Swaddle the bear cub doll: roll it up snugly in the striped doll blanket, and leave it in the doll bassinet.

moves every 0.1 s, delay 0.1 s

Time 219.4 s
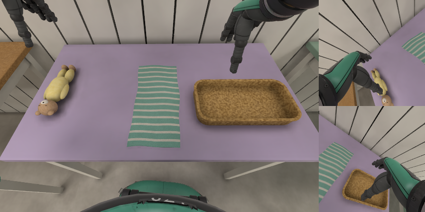C558 R542556326500600500510500600096t515488623i521606624m504606625r487607622l472604602e614531266 L421552346501600501490501400096t515512623i521394624m504394625r487393622l472396602e379549262

hold
B496502504
B487508512
B477514522
B473516526
B478513522
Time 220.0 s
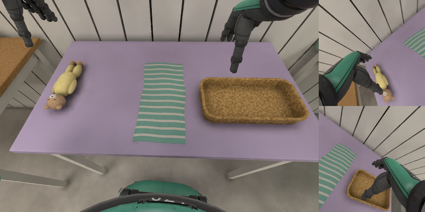C558 R542557326499600500510500600096t515488623i521606624m504606625r487607622l472604602e614531266 L421552346500600501490501400096t515512623i521394624m504394625r487393622l472396602e379549262

B488507511
hold
hold
hold
hold
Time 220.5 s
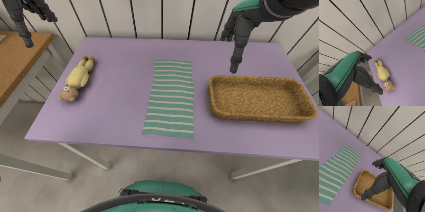C558 R542557326499600499510501600096t515488623i521606624m504606625r487607622l472604602e613531265 L421552346500600500490500400096t515512623i521394624m504394625r487393622l472396602e378549261

hold
hold
hold
hold
hold
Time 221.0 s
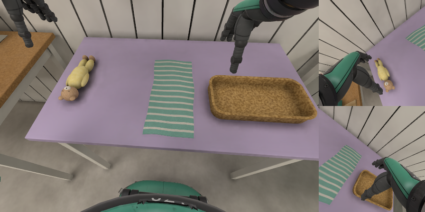C558 R542557326500600500510500600096t515488623i521606624m504606625r487607622l472604602e614531266 L421552346501600501490501400096t515512623i521394624m504394625r487393622l472396602e378549262

hold
Lt500501500i500498500
Lt500507497i500492496m500495498r500498499
Lt498514492i500486492m500487492r500491495l500495497
Lt500519488i500481487m500484489r500488492l499491494
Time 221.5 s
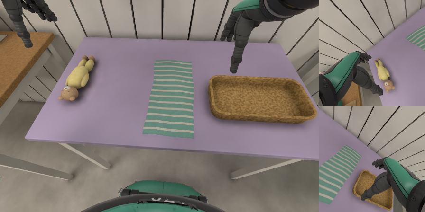C557 R542556326500600500510500600096t515488623i521606624m504606625r487607622l472604602e614531266 L421552346501600501490501400096t515519620i521389622m504388622r487390620l472394601e379549262

Lt500517488i500482486m500485489r500481486l498484486
Lt501510491m500491493l498484485
Li500494494m500492494r500490492
Lt500501497
Ll499497497
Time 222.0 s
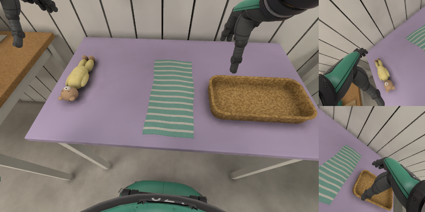C557 R542556326500600500510500600096t515488623i521606624m504606625r487607622l472604602e614531266 L421552346501600501490501400096t515536607i521371607m504370609r487370605l470377585e379549262

R504503502500498500500t500505501i500495501m500494500r500495500l500496502 L500502501500498500500t500495505i500506505m500506505r500505504l502505505
R510508506500496500500t500511501i500489501m500489500r500489500l500492504 L499505502500495500500t500490509i500506505m500506505r500509507l501504505
R519516513500492500500t500511501i500487501m500488500r500488500l500493504 L498509504500491500500i500506505m500506505r500505504
R528524519500488500500t500512500i500488500m500488500r500488500l500495502 L497513506500486500500t500498501i500505504m500506504r500504504l501503503
R534530523500485500500t500512500i500489500m500488500r500488500l501494503 L496517508500483500500t500500499i500505503r500503503l501504504
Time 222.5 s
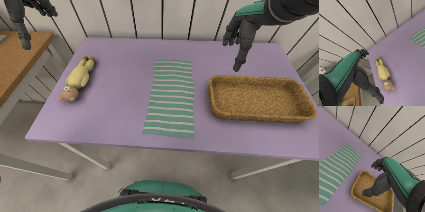C557 R548562331500600500499500600075t515501624i521591626m504592625r488593622l472596606e618534260 L420556348501600501503501400096t515528614i521378614m504377615r487377611l471381590e379550262

R537533525500484500500t500512500i500489500m500488500r500488500l501492503 L496518509500481500500t500501500i500503502
R538534525500484500500t500504500i500499500m500499500r500494500l500490502 L495519509501481501500t500499501l500501501
R538534526500484500500t501517498i500493499m500496499r500495500l500490501 L496519509501481501500t500499501
R537533525501484500500t500503500i500496500m500495500l500497500 L495519509500481501500t500499501
R536531524501484500500t500501500m500495500r500497500l500497500 L496518509500481500500t500497502i500504502m500502501
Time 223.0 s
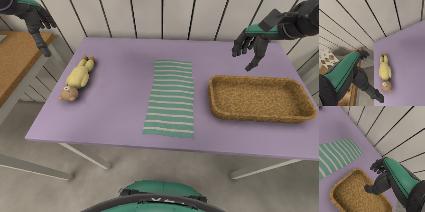C557 R567579344500600499471501596046t516519624i521579625m504581625r488580622l473583609e622538251 L418565352500600501535501406096t515527615i521381616m504380617r487380613l472383593e382555266

R531527521500486500500t500505500i500496500m500499500 L495518509500481500500t500499500i500500501m500500501
R523520516500490500500t500499500i500499500m500499500 L496519509500481500500i500499500
R514512509501494500500i500501500 L495519510500481500500m500499500
R506504504 L495519509500481501500
L495518509501481501500
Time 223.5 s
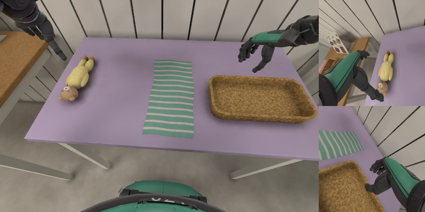C558 R578588351500600500457500590047t515516624i521578626m504578625r488579622l472581609e621541252 L415575357501600500564500423096t515526615i521381616m504380618r487380613l471383593e388560272

L495518509501481501500
L495519509500481500500
R500500500 L496519509500481500500
L496518509500481500500
L495518509500481500500e515505513
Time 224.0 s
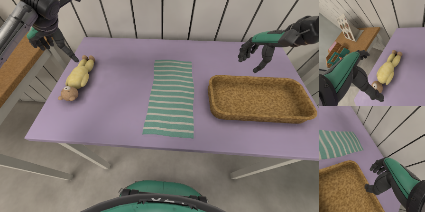C558 R578588351500600500457500590048t515516624i521578626m504578625r488579622l472581609e621541252 L413585362500600500586500449096t515526615i521381616m504380617r487380613l471383593e396565278

L495518509501481500500e515504513
L495519509501481501500e516504513
L495518509500481501500
L495517509500482500500
L496515508501484500500
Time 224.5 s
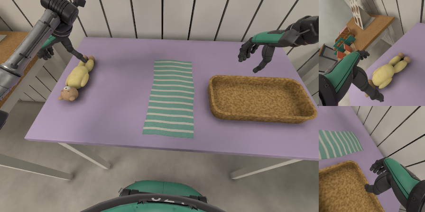C558 R577588351500600500457500590048t515516624i521578626m504578625r488579622l472581609e621541252 L411594366500600500598500480096t515526615i521381616m504380617r487380613l471383593e404567284

L497511505501488500500
L498506503500493500500
hold
hold
hold
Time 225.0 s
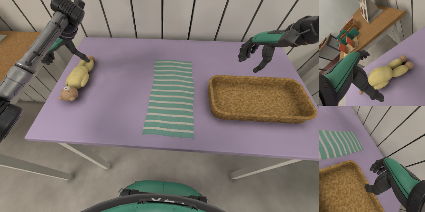C558 R578588351500600500457500590048t515516624i521578626m504578625r488579622l472581609e621541252 L410598368500600500600500492096t515526615i521381616m504380617r487380613l471383593e408567287

hold
L501506496500499500500t500498502i500504503m500504502r500503502l500502502
L502514492t500496503i500507504m500506504r500506504l500504504
L502523492t500496503i500507504m500506504l500505504
L501528495t500497502m500504503r500505503l500505504
L501532497t500498501
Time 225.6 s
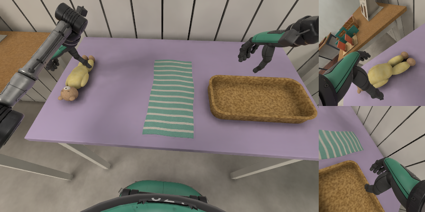C558 R577588351500600500457500590048t515516624i521578626m504578625r488579622l472581609e621541252 L411606365500600500600500493096t515522618i521388620m504387622r488386617l471389597e408571284

L500531499t500497501
L500527500t500499500m500501500
L500519500t500497501i500503501m500502500
L501511499t500499501i501500500m500500499
L500503500i500499500m500499500
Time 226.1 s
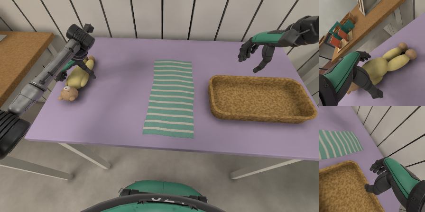C558 R577588351500600500457500590048t515516624i521578626m504578625r488579622l472581609e621541252 L411618365500600500600500493096t515518619i521390621m504389622r488387618l471390599e409574282

Lm500499500
Lt500497501i500502501m500502501r500502502l500502501
Lt500492504i500508504m500508503r500508503l501507504
Lt500489504i500512504m500512503r500513503l501509506
Lt500490503i500512503m500511502r500512501l500508505
Lt500491502i500509501m500510501r500510500l500505503
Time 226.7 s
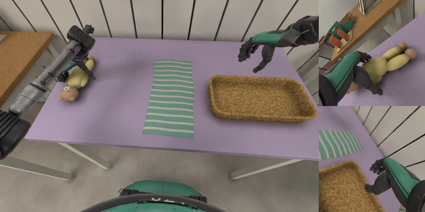C558 R577588351500600500457500590048t515516624i521578626m504578625r488579622l472581609e621541252 L411618365500600500600500493096t515509624i521399625m504397625r488398622l472398603e409574282

Lt500495500i500510500m500512500r500499500l500504502
Lt500498500i500511500m500512500r500497500l500506503
Li500502500m500499500r500501500l500507503
Lt500492502i500498500m500498500r500501500
Lt500484503i500500501m500499500r500502500
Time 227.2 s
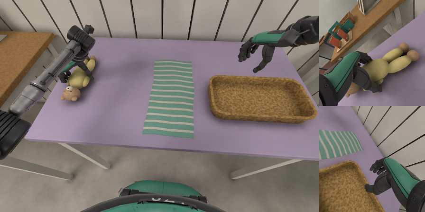C558 R577588351500600500457500590048t515516624i521578626m504578625r488579622l472581609e621541252 L411618365500600500600500493084t515506624i521409625m504406626r488402621l472407608e409574282

Lt500482502i500504501m500503500r500503501
Lt500486501i500507501m500505500
Li500509501m500507500r500502500
Lr500501500
hold
Li499507500r500501500
